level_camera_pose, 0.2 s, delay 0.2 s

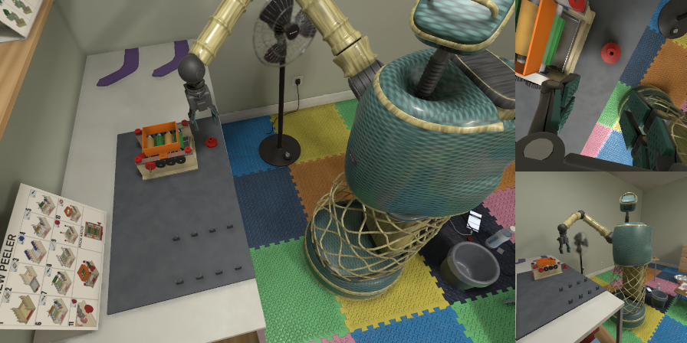R -234 806 834, 0 100 1, 93 -1 36, 66. Base. Camera 1012, -3 81 59, 100 4 0
R442701459500600501593499536066 B500500500

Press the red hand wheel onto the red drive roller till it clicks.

R441716462489593534594499533066
